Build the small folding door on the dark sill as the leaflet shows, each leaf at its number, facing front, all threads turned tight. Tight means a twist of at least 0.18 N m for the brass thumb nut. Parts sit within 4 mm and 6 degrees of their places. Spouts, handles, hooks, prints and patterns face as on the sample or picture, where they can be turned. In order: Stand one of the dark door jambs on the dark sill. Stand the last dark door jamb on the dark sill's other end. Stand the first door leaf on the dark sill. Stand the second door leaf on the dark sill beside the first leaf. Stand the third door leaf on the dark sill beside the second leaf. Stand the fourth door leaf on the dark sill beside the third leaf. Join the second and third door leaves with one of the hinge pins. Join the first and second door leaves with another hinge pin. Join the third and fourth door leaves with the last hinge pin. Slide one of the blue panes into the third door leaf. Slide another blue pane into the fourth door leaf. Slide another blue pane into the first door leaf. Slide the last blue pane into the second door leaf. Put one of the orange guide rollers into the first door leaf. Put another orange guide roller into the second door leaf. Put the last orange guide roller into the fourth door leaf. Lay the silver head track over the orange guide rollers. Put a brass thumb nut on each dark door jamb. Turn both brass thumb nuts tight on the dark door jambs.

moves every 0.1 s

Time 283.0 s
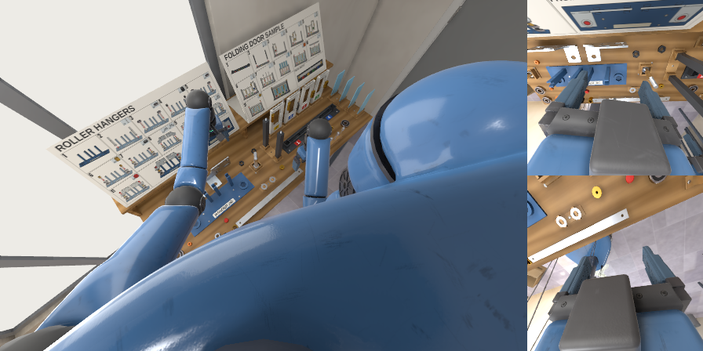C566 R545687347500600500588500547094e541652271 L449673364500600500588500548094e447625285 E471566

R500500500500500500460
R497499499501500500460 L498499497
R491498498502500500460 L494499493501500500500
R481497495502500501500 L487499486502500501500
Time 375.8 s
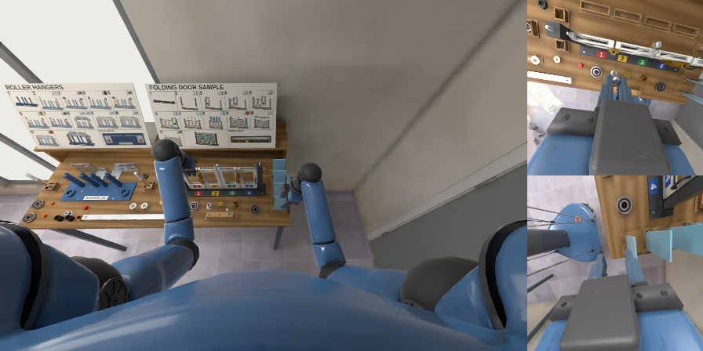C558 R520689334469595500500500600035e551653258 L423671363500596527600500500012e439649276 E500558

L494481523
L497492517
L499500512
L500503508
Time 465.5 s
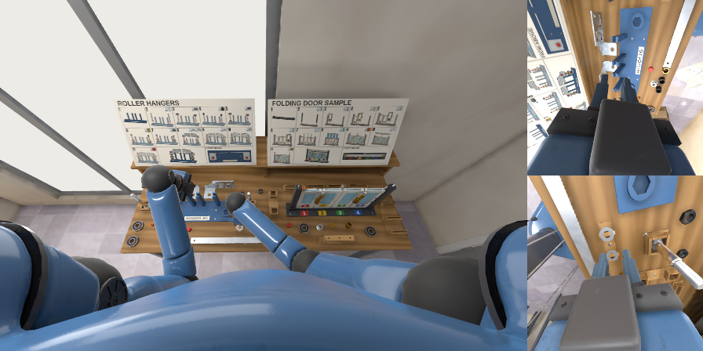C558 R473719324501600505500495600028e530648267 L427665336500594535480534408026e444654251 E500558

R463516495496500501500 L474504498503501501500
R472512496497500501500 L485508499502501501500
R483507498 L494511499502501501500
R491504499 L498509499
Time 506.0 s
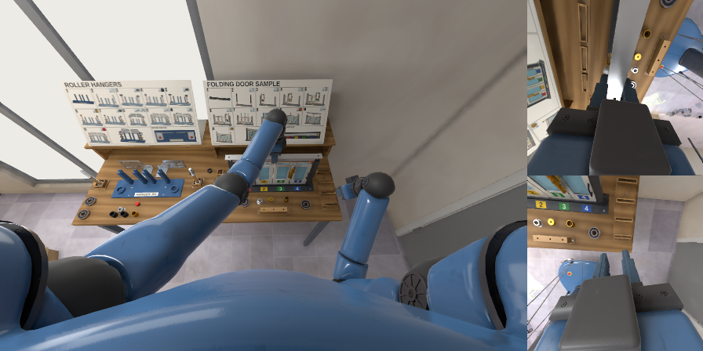C558 R579670336500592539596490524026e554654248 L512678384501600500500500400028e477618311 E500558

L501502501
L501504501
L500504501
L500504500
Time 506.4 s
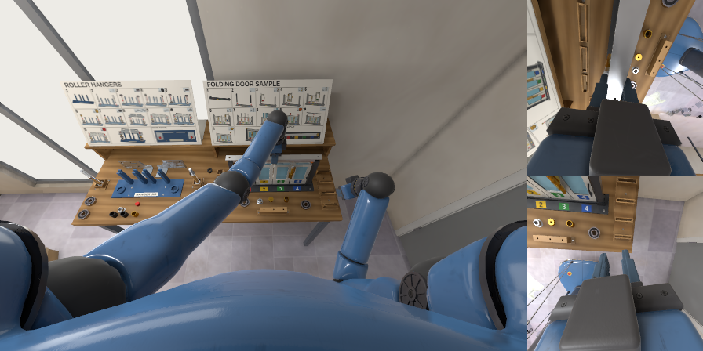C558 R579670336500592539596490524026e554654248 L513680384500600500500500400028e478616312 E500558

L500503500
L500504499
L500504499
L500504500
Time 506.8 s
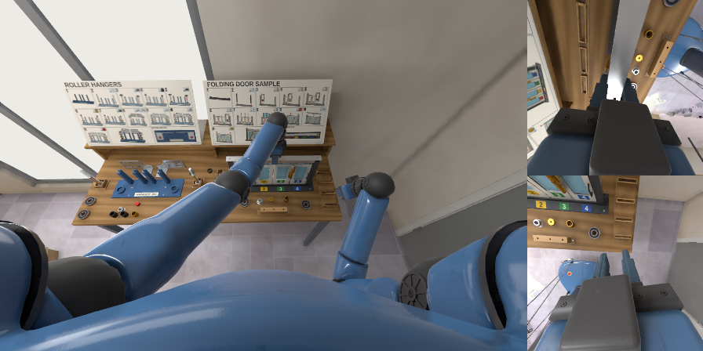C558 R579670336500592539596490524026e554654248 L513682384500600500500500400028e478616312 E500558

L500504500
L499504500
L499504499
L500503499
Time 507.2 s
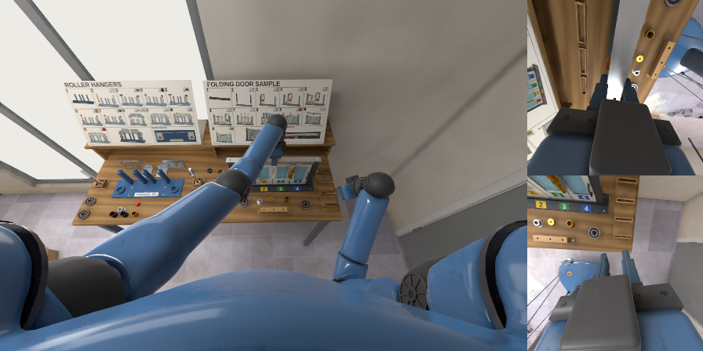C558 R579670336500592539596490524026e554654248 L513684384500600500500500400028e478616313 E500558

L500503499
hold
hold
hold
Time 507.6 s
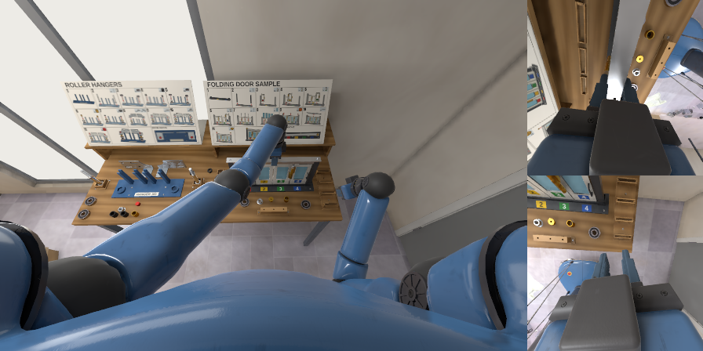C558 R579670336500592539596490524026e554654248 L513685384500600500500500400028e478616313 E500558

R500500501 L500500501
hold
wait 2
L500499500
hold
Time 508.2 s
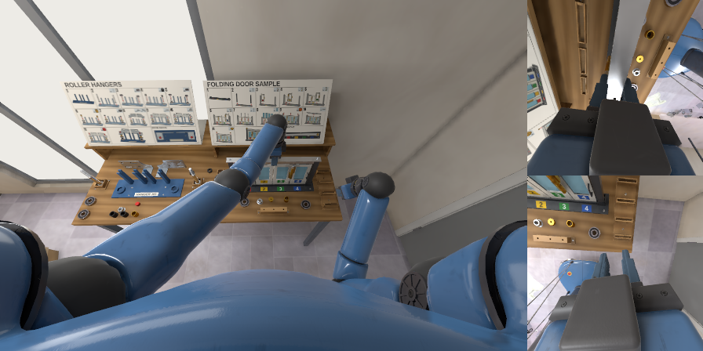C558 R579670336500592539596490524026e554654248 L513684384500600500500500400028e478615313 E500558

hold
hold
L500499500500500500515
hold
hold
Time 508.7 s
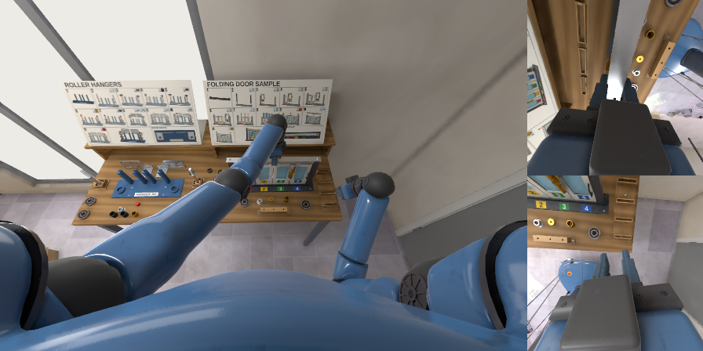C558 R579670336500592539596490524026e554654248 L513684384500600500500500400028e478615313 E500558

hold
L500500499
hold
hold
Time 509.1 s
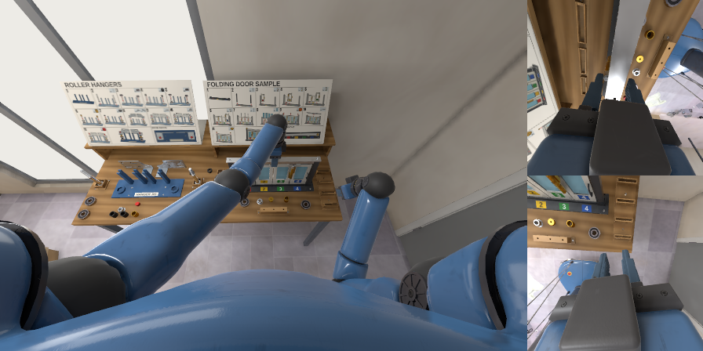C558 R579670336500592539596490524026e554654248 L513684384500600500500500400043e478615313 E500558

L500498500
L499494499
L499486498
L500478497
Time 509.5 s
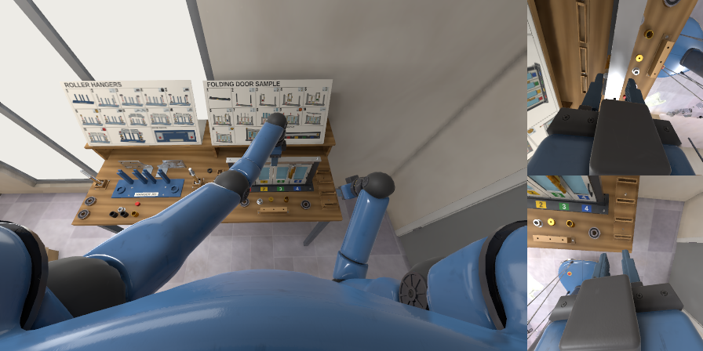C558 R579670336500592539596490524026e554654248 L512681384500600500500500400043e478617312 E500558

L501476491501497500500
L500480482501492500500
L498487477500488501500
L495493477499487501500
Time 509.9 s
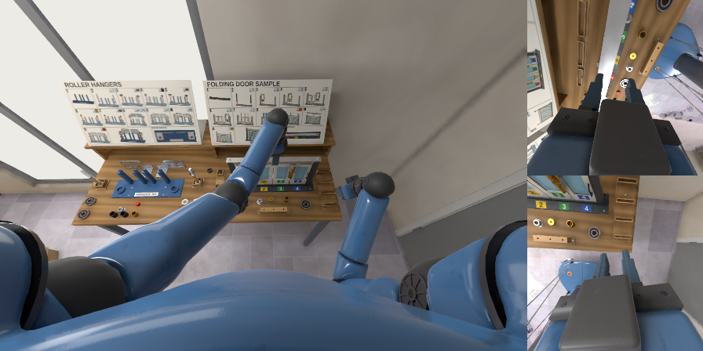C558 R579670336500592539596490524026e554654248 L512673378499600501511501401043e476624306 E500558

L489500480499486500500
L481508485500485500500
L471516488500483500500
L462523488500481500500
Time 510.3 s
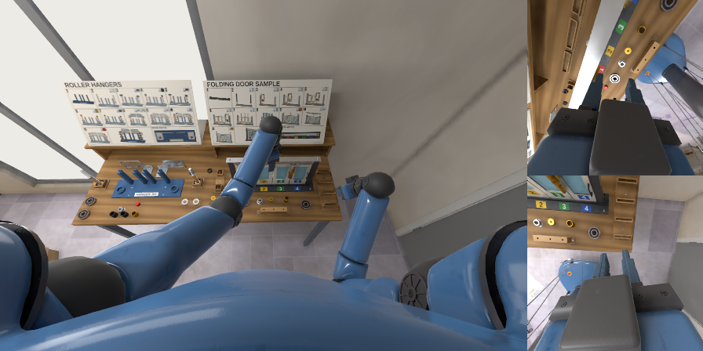C558 R579670336500592539596490524026e554654248 L504676370499600501534501406043e471633299 E500558

L457526488500479500500
L456526487500477500500
L456526487500477500500
L456527488500477500500
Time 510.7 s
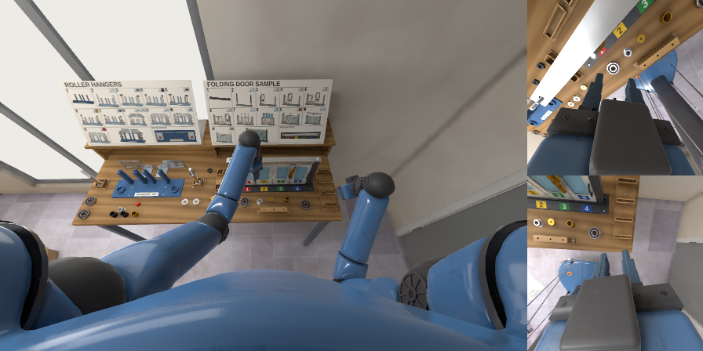C558 R579670336500592539596490524026e554654248 L485687365499600501563501422043e460641290 E500558

L456527488500477500500
L457527488500478500500
L456527487500478500500
L456526487500477500500
